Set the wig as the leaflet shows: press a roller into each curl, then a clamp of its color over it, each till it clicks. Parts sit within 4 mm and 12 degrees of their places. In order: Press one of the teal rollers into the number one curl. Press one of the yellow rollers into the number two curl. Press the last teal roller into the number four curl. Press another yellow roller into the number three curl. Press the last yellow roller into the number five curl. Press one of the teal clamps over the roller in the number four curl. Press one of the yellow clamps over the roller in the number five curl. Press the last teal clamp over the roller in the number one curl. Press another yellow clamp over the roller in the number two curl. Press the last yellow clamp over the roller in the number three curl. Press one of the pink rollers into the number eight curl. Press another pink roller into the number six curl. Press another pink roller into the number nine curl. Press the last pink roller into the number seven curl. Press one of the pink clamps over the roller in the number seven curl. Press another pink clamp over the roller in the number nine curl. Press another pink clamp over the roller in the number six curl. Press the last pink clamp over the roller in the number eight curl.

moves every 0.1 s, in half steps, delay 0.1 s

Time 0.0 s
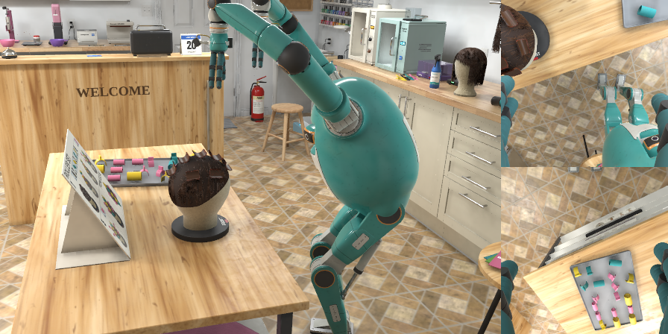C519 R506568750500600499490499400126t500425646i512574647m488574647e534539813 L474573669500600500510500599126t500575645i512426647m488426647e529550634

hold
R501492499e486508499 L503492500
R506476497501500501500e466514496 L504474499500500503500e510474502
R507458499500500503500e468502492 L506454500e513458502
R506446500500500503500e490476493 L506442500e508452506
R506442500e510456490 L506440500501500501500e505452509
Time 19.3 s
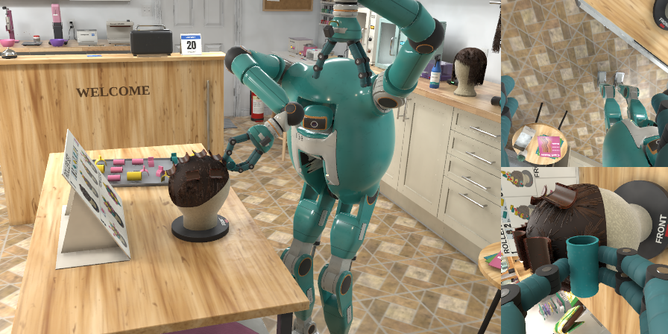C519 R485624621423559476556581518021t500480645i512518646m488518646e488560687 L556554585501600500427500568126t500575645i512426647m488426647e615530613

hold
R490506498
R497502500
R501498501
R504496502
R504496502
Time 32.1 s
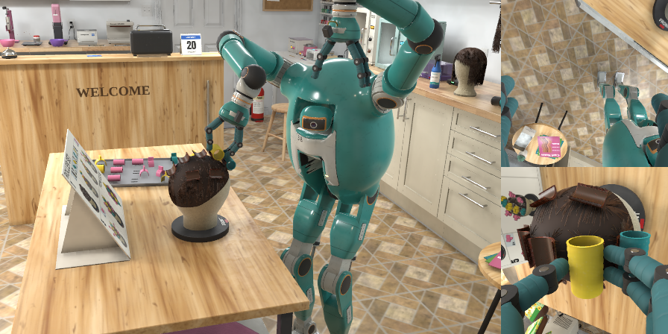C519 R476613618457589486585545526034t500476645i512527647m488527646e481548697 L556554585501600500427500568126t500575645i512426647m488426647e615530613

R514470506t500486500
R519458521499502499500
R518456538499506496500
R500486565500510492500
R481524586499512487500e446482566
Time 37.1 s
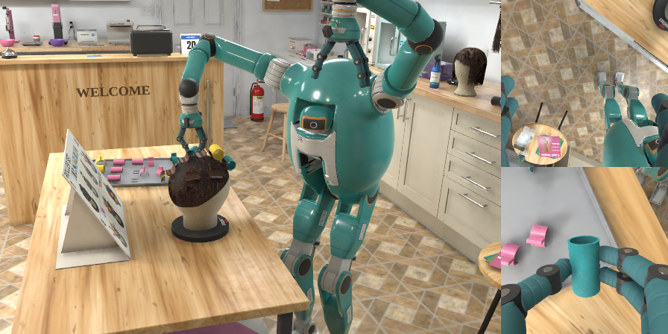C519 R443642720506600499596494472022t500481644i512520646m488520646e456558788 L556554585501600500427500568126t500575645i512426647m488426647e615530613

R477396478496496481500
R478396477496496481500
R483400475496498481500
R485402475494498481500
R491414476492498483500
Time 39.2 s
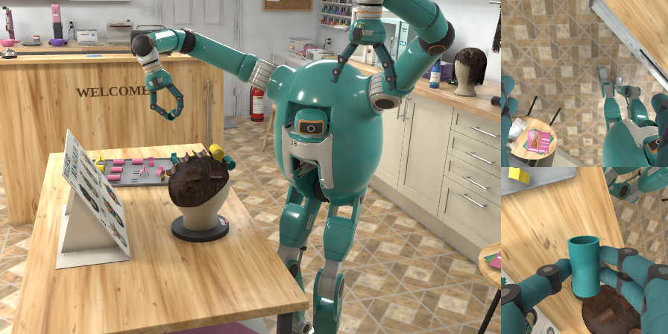C519 R432602668536593499593464499022t500481644i512520646m488520646e429552734 L573554572501600500413500550126t500575645i512426647m488426647e626530613

B540493572
B537494567
B532494558
B527495548
B519496535
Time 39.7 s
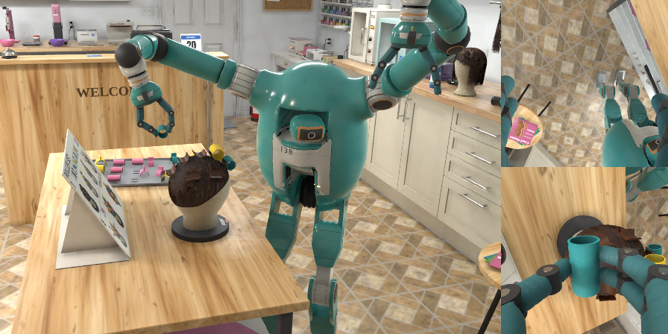C519 R435602620535593508591464522022t500481644i512520646m488520646e416552687 L595554562500600501404500527126t500575645i512426647m488426647e636530615

B511498521
hold
hold
hold
hold
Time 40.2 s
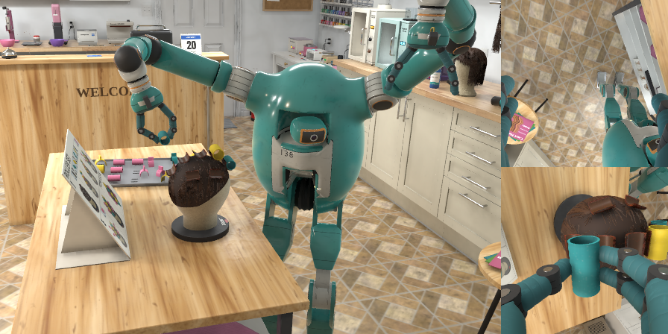C519 R438602611535593510589464527022t500481644i512520646m488520646e415552680 L600554561500600500402500522126t500575645i512426647m488426647e637530615

hold
hold
hold
hold
hold
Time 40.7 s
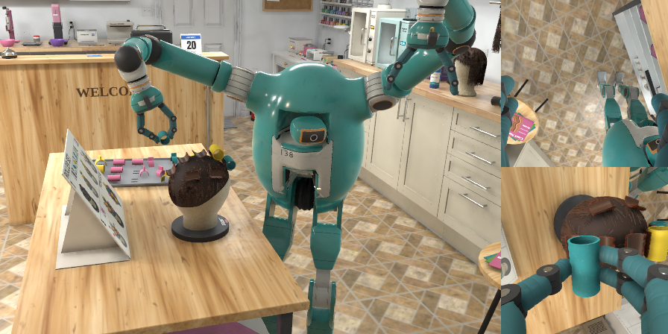C519 R438602611535593510589464527022t500481644i512520646m488520646e415552679 L600554561501600501402500522126t500575645i512426647m488426647e637530615

hold
R512502495502500496500
R524502491505502490500
R533508489505500487500
R536514489503498486500
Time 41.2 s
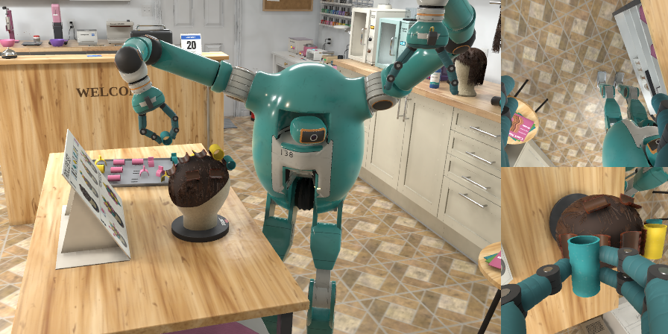C519 R441602610539591511588459526022t500481644i512520646m488520646e416552677 L600554561501600501402500522126t500575645i512426647m488426647e637530615

R528522495t500528486i500474488m500475489
R517524501502500496500
R508516503
hold
hold
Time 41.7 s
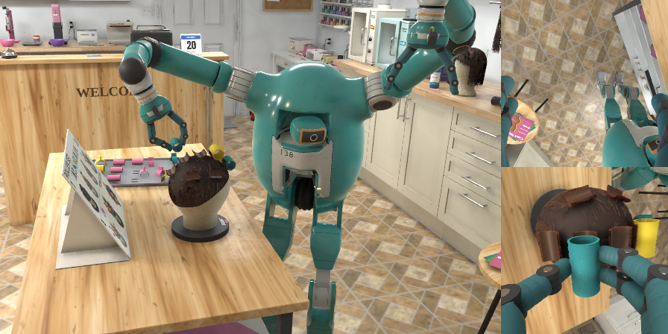C519 R446607609544589513585454526022t500481644i512519646m488520646e416553675 L600554561501600501402500522126t500575645i512426647m488426647e637530615

hold
R504510499497498500500
R508520500497494500500
R511524503496492498500
R514526503494494500500
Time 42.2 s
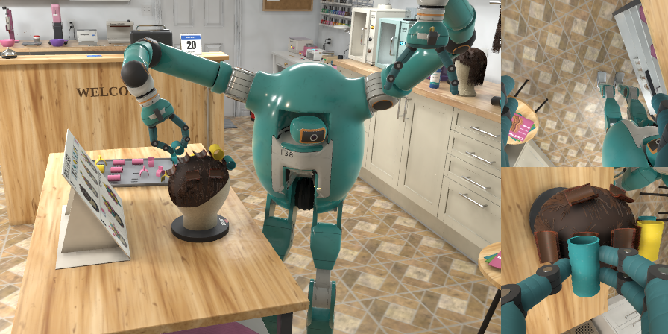C519 R448610609544589513584454530022t500481644i512519646m488520646e415554675 L600554561501600501402500522126t500575645i512426647m488426647e637530615

R511524503497498500500
R508520503501502501500
R508518503503506500500
R508518503503506500500
R507516505
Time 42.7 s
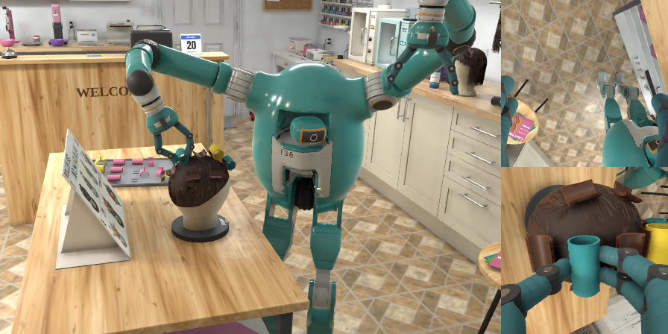C519 R450615610544589512585455528022t500481644i512519646m488519646e415555676 L600554561501600500402500522126t500575645i512426647m488426647e637530615

R508520503
R508520503t500530485i500476490m500476490
hold
hold
R507518505501500501500
hold
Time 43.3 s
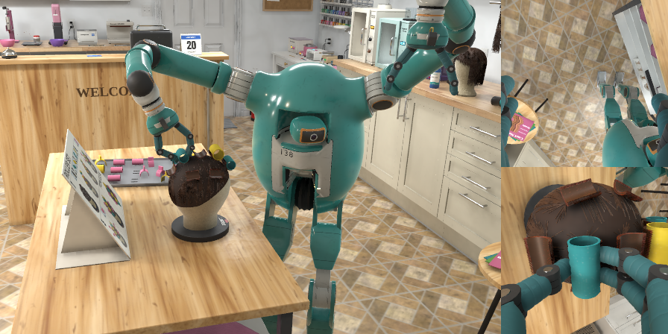C519 R451615610544589512585455528022t500481644i512519645m488519646e415555676 L600554561501600501402500522126t500575645i512426647m488426647e637530615

hold
R504510502
R501502501
R497496500
R497494500
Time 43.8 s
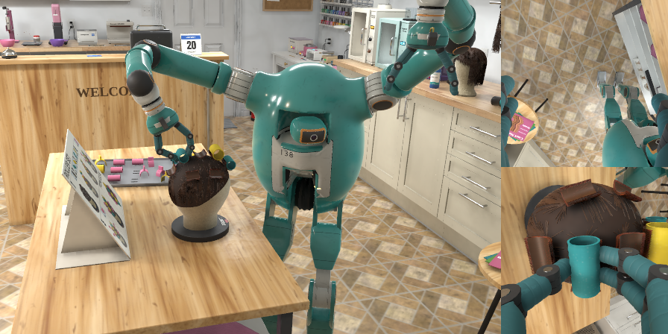C519 R450615610544589512585455527022t500481644i512520646m488520646e415555676 L600554561501600501402500522126t500575645i512426647m488426647e637530615

R497494500
R497494500
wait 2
R499498499t500516494i500487496m500487496
R499500499t500500499i500499500m500499500
Rt500499500i500501500m500501500
Rt500498500i500502500m500502500
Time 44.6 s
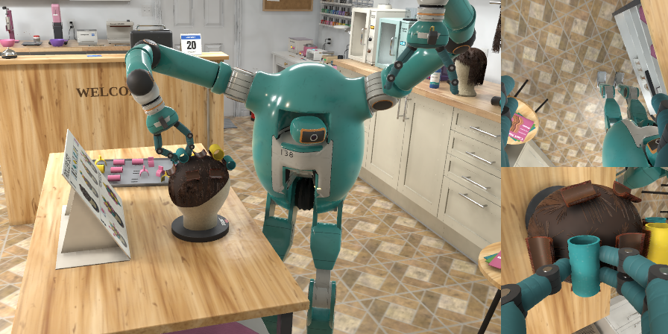C519 R450615610543589512585455527025t500479645i512521646m488521647e415555676 L600554561500600500402500522126t500575645i512426647m488426647e637530615

Rt500497500i500503500m500503500
R499498499t500492500i500508500m500508500
R493484498t500483501i500517500m500517500
R485470498t500484501i500515500
R469456499501504499500m500510500
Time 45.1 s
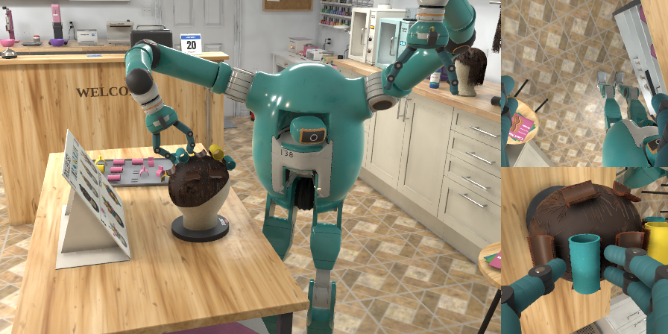C519 R449612609543589512585455527049t500467645i512533647m488533647e415555676 L600554561501600501402500522126t500575645i512426647m488426647e637530615

R455452504503510497500
R435474522502520496500
R422504542502530493500
R417524558506536492500
R421532562506536492500
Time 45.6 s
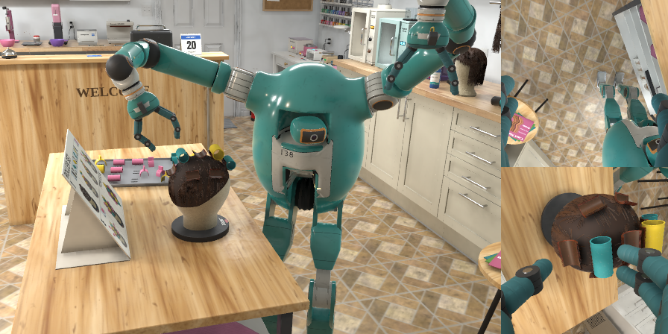C519 R433606615549587505586451511063t500460646i512539646m488539647e412557688 L600554561500600501402500522126t500575645i512426647m488426647e637530615

R427536562506536495500
R427538565507538496500
R428540569510538499500
R432542571508536500500
R433542572510536502500
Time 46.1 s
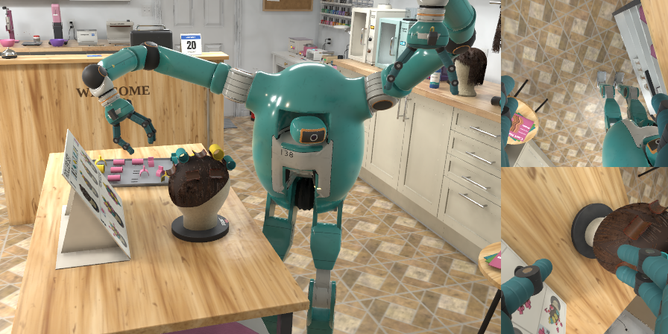C519 R413616633552585493582447478063t500460646i512539646m488539647e412561707 L600554561500600501402500522126t500575645i512426647m488426647e637530615

R435542574511536503500e508514556
R436544575511534506500
R442544576512534508500
R442544578514534509500
R442542578512534510500
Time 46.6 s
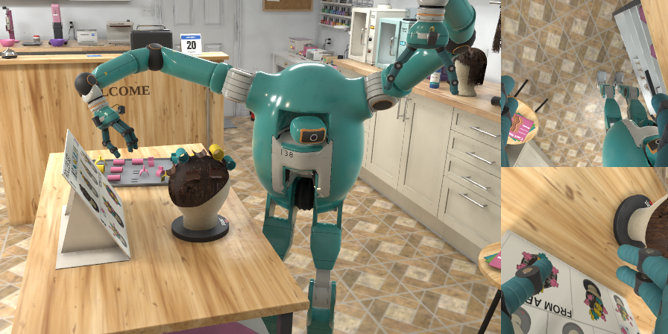C519 R396628653545588485571454447063t500460646i512539646m488539647e415563720 L600554561500600501402500522126t500575645i512426647m488426647e637530615

R443540577514534512500
R445540576515534513500
R446540574514532515500e512504530
R446538574514532515500e512506527
R446534571514532515500
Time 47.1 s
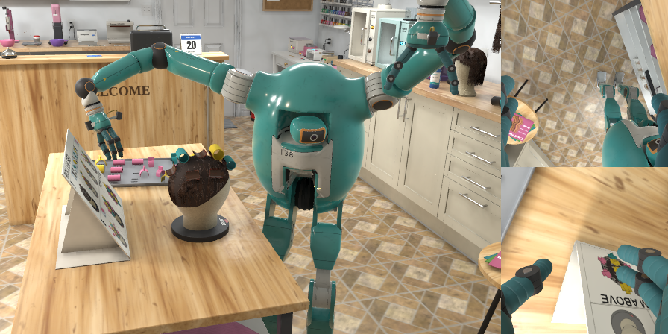C519 R380640674530594484554469422063t500460646i512539646m488539647e418564728 L600554561500600500402500522126t500575645i512426647m488426647e637530615

R448534570515530516500
R446532569515532519500
R446532569515532519500
R448528564515530516500e500502500
R448526559515528516500e496504496
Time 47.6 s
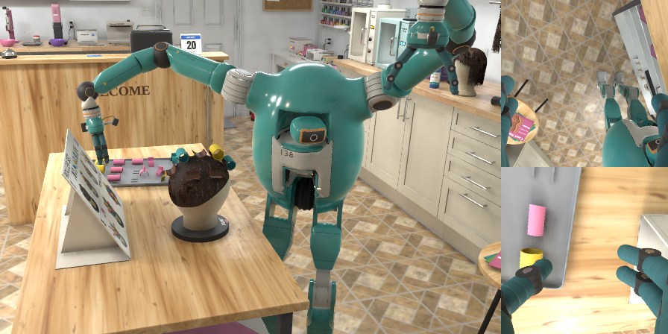C519 R365649693512599491531488406063t500460646i512539646m488539647e419563730 L600554561500600500402500522126t500575645i512426647m488426647e637530615

R453526549512524516500e493502490
R462528541512520513500e491504484
R473528527508514509500e491504481
R482524516505510506500e492500480
R491516511e495498486
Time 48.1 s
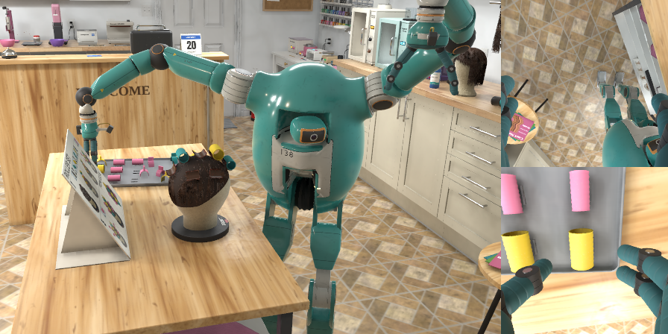C519 R355656704501600499513499401063t500460646i512539646m488539647e416564725 L600554561501600501402500522126t500575645i512426647m488426647e637530615

Re500498494
hold
hold
R500512497499500501500t500504500i500496500m500496500
R502528496t500505500i500495500m500495500e491496476
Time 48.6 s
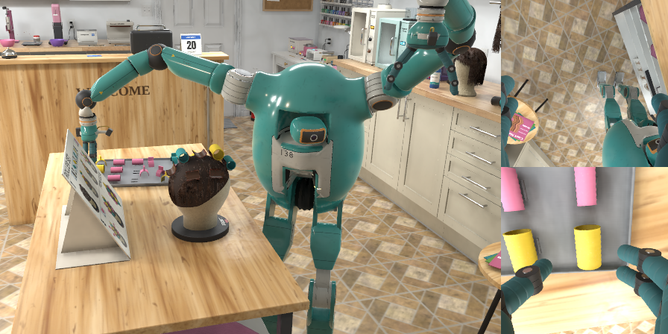C519 R354658705500600500512500401063t500460646i512539646m488539647e416564724 L600554561501600500402500522126t500575645i512426647m488426647e637530615

R503536494500498500500t500505500i500495500m500495500e486498464
R502538496t500505500i500495500m500495500e486504464
R500534497t500505500i500495500m500495500e486506464
R500528500t500505500i500495500m500495500e489504467
R499522501t500506500i500495500m500495500
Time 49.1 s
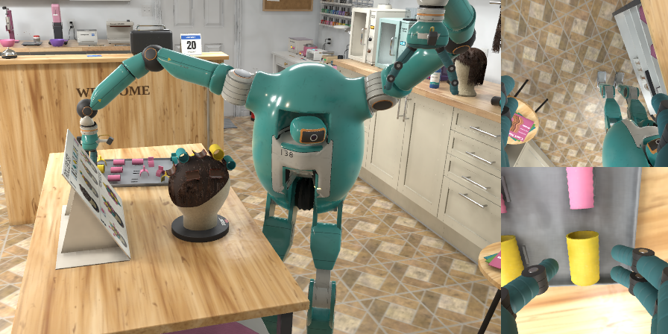C519 R354667704500600500513500401048t500467646i512532647m488532647e412564714 L600554561501600500402500522126t500575645i512426647m488426647e637530615

R500516500t500506500i500495500m500495500
R500510500t500506500i500495500m500494500
Rt500506500i500495500m500494500
Rt500506500i500495500m500494500
Rt500506500i500495500m500494500
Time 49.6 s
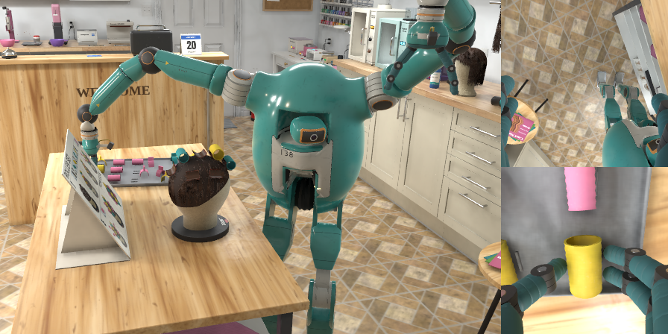C519 R354670704500600500513500401032t500476646i512525647m488524647e412565712 L600554561501600501402500522126t500575645i512426647m488426647e637530615

R500496500t500502499i500499500m500498499
R501482499t500514495i500491497m500490497
R503466497t500525488i500482493m500481492e512484527
R504444499500498500500t500533483i500475490m500474489e516474535
R510428493499496499500
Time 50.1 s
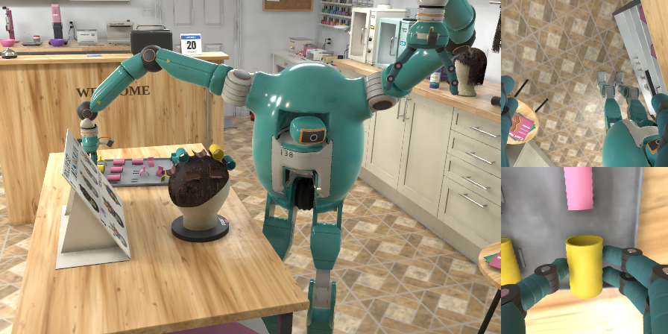C519 R354665703500600500513500401027t500479645i512523646m488523646e414562717 L600554561501600501402500522126t500575645i512426647m488426647e637530615

R528424471500488497500m500474490
R549430452502476496500
R562438440502470496500
R568446435502466493500
R573452432502464493500
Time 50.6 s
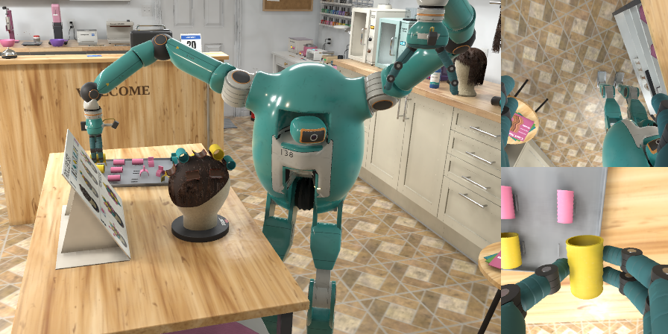C519 R366646693502600501531501405027t500479645i512523646m488523646e421553728 L600554561501600501402500522126t500575645i512426647m488426647e637530615

R575452434499466493500
R576452435497466494500e513492518
R576452435499464496500e509498513
R578452437499464496500e505498506
R578452437497466494500e500498500
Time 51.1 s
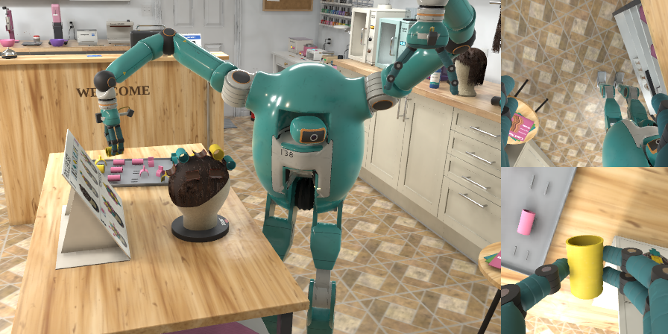C519 R386633675504600503561499421027t500479645i512523646m488523646e425550731 L600554561501600501402500522126t500575645i512426647m488426647e637530615

R580452437497466494500e496500496
R579454438497464497500e492504488
R579456438497464497500e487508482
R580456437497464497500
R582456438497464497500
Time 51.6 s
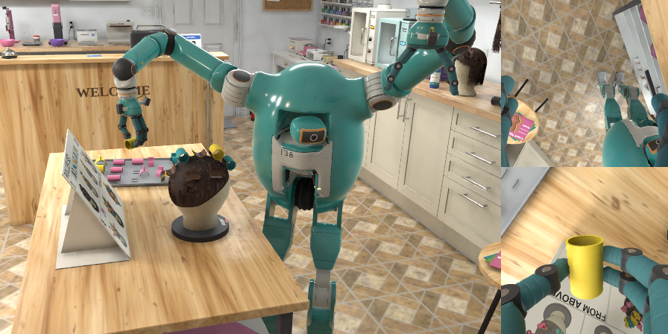C519 R408620658506600502584496445027t500479645i512523646m488523646e422551728 L600554561501600501402500522126t500575645i512426647m488426647e637530615

R583458437497464500500
R582458435497464500500
R582460435497464500500
R582462435497464500500
R583464434497462500500
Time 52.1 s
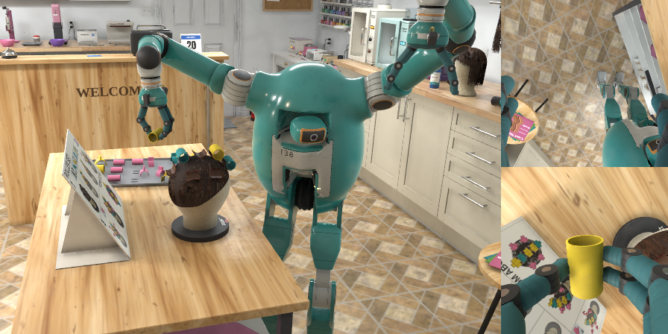C519 R431608641504600502597496477027t500479645i512523646m488523646e414555711 L600554561501600501402500522126t500575645i512426647m488426647e637530615

R582466432497464500500
R582466430496464501500e489516388
R581468431497464503500e500508383
R578474434498464504500
R567486440499468501500
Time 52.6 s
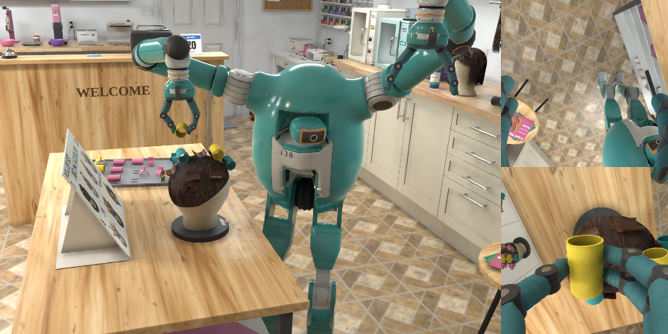C519 R453599623502600501599498512027t500479645i512523646m488523646e413559680 L600554561501600501402501522126t500575645i512426647m488426647e637530615

R554502450499474501500
R535518467499484501500
R518526484499492501500
R506518495
hold
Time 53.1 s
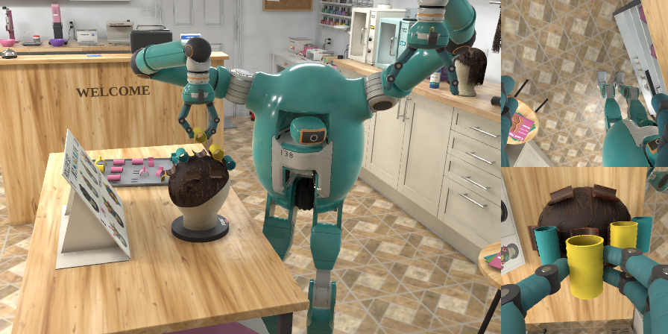C519 R463602614500600500596500528027t500479645i512523646m488523646e415561667 L600554561501600501402500522126t500575645i512426647m488426647e637530615

R500502500499500499500
hold
hold
R499510501500496500500
R498520504500492500500
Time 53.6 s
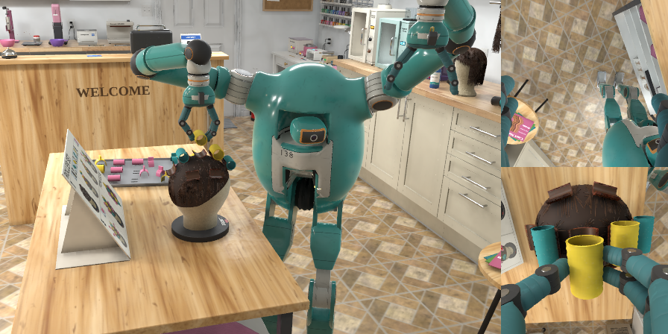C519 R463602613500600499596500529027t500479645i512523646m488523646e415562668 L600554561501600501402500522126t500575645i512426647m488426647e637530615

R497528506500490500500
R496530504499490499500
R497528503499496499500
R499524501500504500500t500530485i500475490
R501520499500506500500
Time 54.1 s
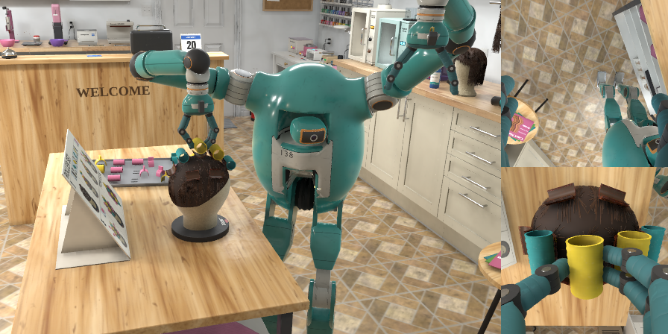C519 R462609614501600499594500534027t500479645i512523646m488523646e414564670 L600554561501600501402500522126t500575645i512426647m488426647e637530615

R501518499500506500500
R500518500500504500500
R500522500
Rt500531484i500476491
hold
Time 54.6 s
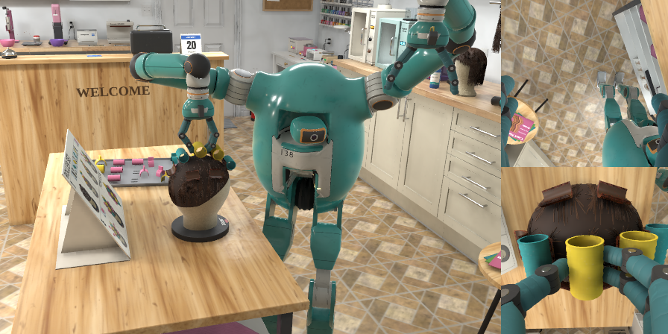C519 R463612614501600498595500531026t500479645i512522646m488522646e413565670 L600554562500600500402500522126t500575645i512426647m488426647e637530615

R500520500
hold
R500518500
R500510500
R500502500
R500496500
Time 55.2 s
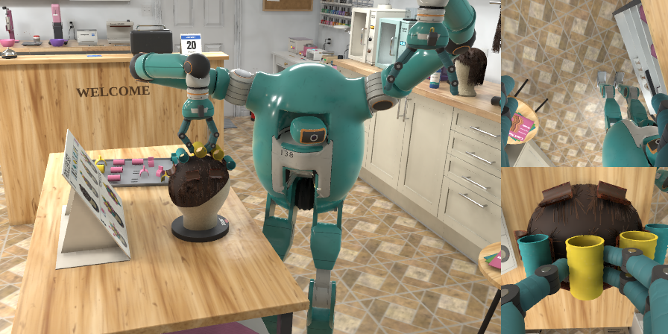C519 R463611614501600499595500531026t500479644i512523646m488522646e414565670 L600555561501600501402500522126t500575645i512426647m488426647e637531615

R500492500
hold
hold
hold
hold
R501498501t500524490i500481494m500480493
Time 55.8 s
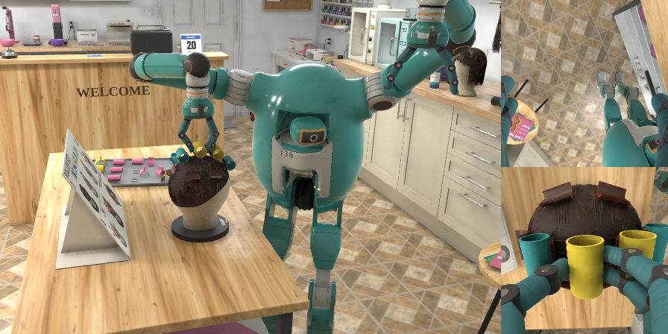C519 R463611614501600499595500531028t500479645i512523646m488523647e414565670 L600554561500600500402500522126t500575645i512426647m488426647e637530615

R501500501t500508497i500493498m500493498
Rt500499500i500501500m500501500
R499500501t500498500i500502500m500502500
Rt500498500i500503500m500503500
R500496500t500497500i500504500m500504500
R500484500t500487500i500512500m500512500
R499468501t500485500i500513500m500514500
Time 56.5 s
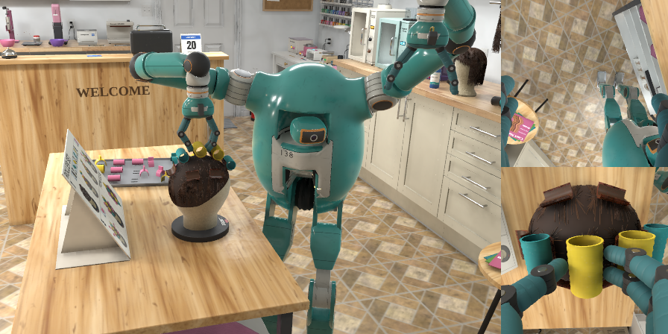C519 R463609614501600499595500531040t500472645i512529646m488529647e414564670 L600554561501600500402500522126t500575645i512426647m488426647e637530615

R488454505503504497500t500488500m500511500
R474450513507508493500
R449482528513514488500t500497500m500502500
R426522541518518484500
R417544549521522481500
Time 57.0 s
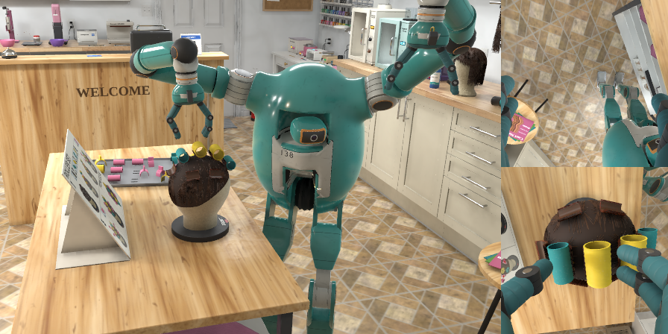C519 R452603620509599507597489521063t500460645i512539646m488539647e412562679 L600554561500600501402500522126t500575645i512426647m488426647e637530615

R419546551519526480500
R421546554516526479500
R424544554515528481500
R424540556515530481500
R424538556513530482500
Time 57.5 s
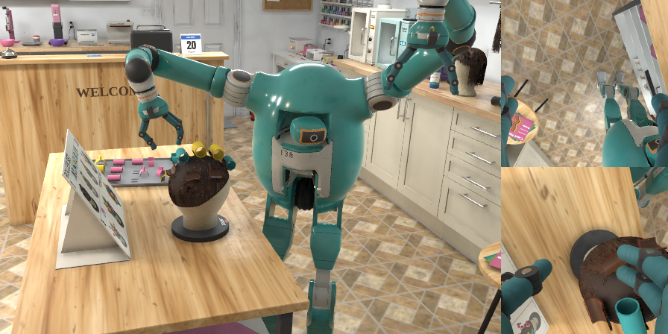C519 R432615635532593517595469493063t500460645i512539646m488539647e411561699 L600554561500600500402500522126t500575645i512426647m488426647e637530615

R424540559511530485500
R424540562510532488500
R425538564510534490500
R425538566510534490500
R424538571509534495500
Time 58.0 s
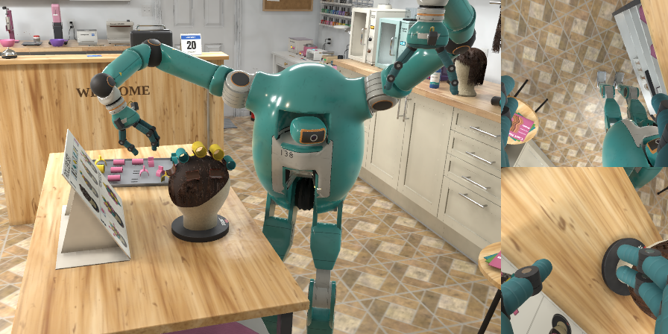C519 R412625651548587513583459462063t500460645i512539646m488539647e413558709 L600554561500600500402500522126t500575645i512426647m488426647e637530615

R425538572509536498500
R428536572508536500500e505500520
R429536574508534503500
R431534575505532506500
R432534577507532510500
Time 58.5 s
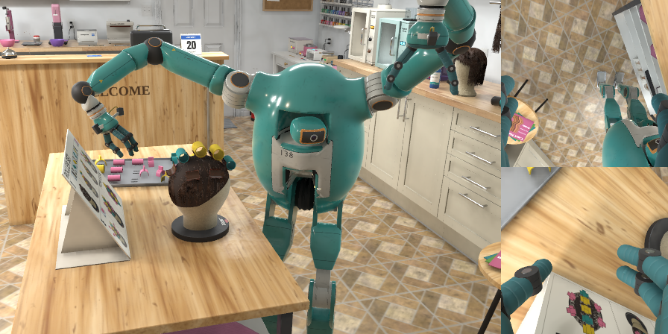C519 R392635671551586502566463435063t500460645i512539646m488539647e415557714 L600554561500600501402500522126t500575645i512426647m488426647e637530615

R433532578508532512500
R435532580508532514500
R437530580508532517500
R439530581509530519500
R440528583509530522500
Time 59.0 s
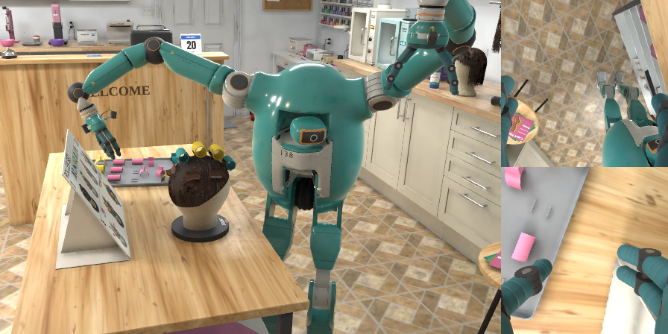C519 R374644692539592495547475415063t500460645i512539646m488539647e415557715 L600554561500600500402500522126t500575645i512426647m488426647e637530615

R443528583508528523500
R447524581509528524500
R450522579510526526500
R453520576510524526500
R459520571509524524500
